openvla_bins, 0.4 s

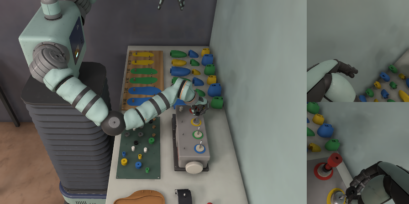R 196 47 1179, 0 72 69, 94 -23 24, 14, tips 13 24 105, 20 51 106, 5 50 105. L 75 -417 1184, 0 72 70, -100 -1 1, 81, tips 13 10 103, 18 -89 104, 3 -90 105. Base. Camera 1873, 0 -72 -70

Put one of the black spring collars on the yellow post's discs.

128 145 144 128 128 128 0 128 128 128 128 128 128 128 128 128 128 128 128 128 128 128 255 128 128 128 128 128 128 128 128 128 128 128 128
